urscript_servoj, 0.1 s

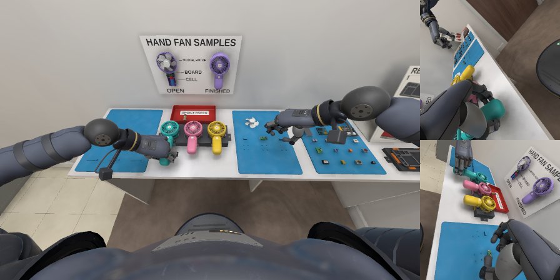R joints 96 85 -96 131 94 -52 -7, 400 -250 124, 0 0 -100, 61 79 0, 15, tips 18 26 106, 17 68 108, 6 43 74, -10 40 66, -21 39 60. L joints 59 69 -74 131 86 -50 -42, 379 161 43, 23 -1 -97, 6 100 0, 31, tips 15 -24 124, 24 -70 125, 7 -70 125, -10 -42 56, -22 -42 51. Torso joints 621. Base. Head -2 55. Camera 122 -3 522, 57 -2 -82, -4 -100 0
servoj([1.6673, 1.4821, -1.6818, 2.2900, 1.6476, -0.9118, -0.1296]) # right
rq_move(216) # right
set_thumb([0.018, 0.026, 0.106]) # right
set_index([0.017, 0.068, 0.108]) # right
set_middle([0.006, 0.043, 0.074]) # right
set_ring([-0.010, 0.040, 0.066]) # right
set_little([-0.021, 0.039, 0.060]) # right
servoj([1.0382, 1.2130, -1.2983, 2.2944, 1.5028, -0.8725, -0.7256]) # left
rq_move(173) # left
set_thumb([0.015, -0.024, 0.124]) # left
set_index([0.024, -0.070, 0.125]) # left
set_middle([0.007, -0.070, 0.125]) # left
set_ring([-0.010, -0.042, 0.056]) # left
set_little([-0.022, -0.042, 0.051]) # left
set_torso([0.621])
set_base([0.000, 0.000, 0.0000])
set_head([-0.0351, 0.9595])

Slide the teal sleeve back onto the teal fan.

set_thumb([0.018, 0.027, 0.105]) # right
set_index([0.017, 0.068, 0.107]) # right
set_ring([-0.010, 0.040, 0.065]) # right
servoj([1.0579, 1.1857, -1.2889, 2.2511, 1.5803, -0.9253, -0.7384]) # left
rq_move(212) # left
set_thumb([0.020, -0.063, 0.107]) # left
set_index([0.021, -0.049, 0.118]) # left
set_middle([0.006, -0.049, 0.117]) # left
set_ring([-0.011, -0.042, 0.056]) # left
set_base([0.000, 0.000, -0.0002])
set_head([-0.0333, 0.9579])
